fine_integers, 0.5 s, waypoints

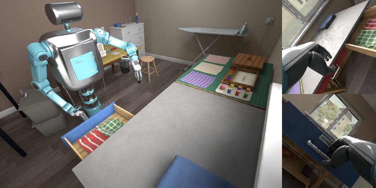R 292 -217 689, 71 3 -71, 71 3 71, 33, tips 15 23 125, 21 71 126, 4 70 125. L 505 197 952, 0 0 -100, -91 42 0, 34, tips 15 -23 124, 21 -71 125, 4 -71 125. Base. Camera 1135 -499 1461, -53 61 -58, 78 62 -7
29157,-21728,68850,17281,18030,7489,3261,1486,2307,12490,2069,7092,12563,409,7043,12548,50493,19715,95211,16897,-26478,-39,3368,1488,-2277,12428,2103,-7144,12516,395,-7146,12516,0,0,0

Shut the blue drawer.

30093,-21671,68016,17279,18039,7480,3252,1481,2266,12495,2066,7097,12561,411,7101,12554,50493,19714,95211,16896,-26478,-38,3390,1494,-2279,12439,2097,-7172,12508,401,-7122,12511,1,-2,0
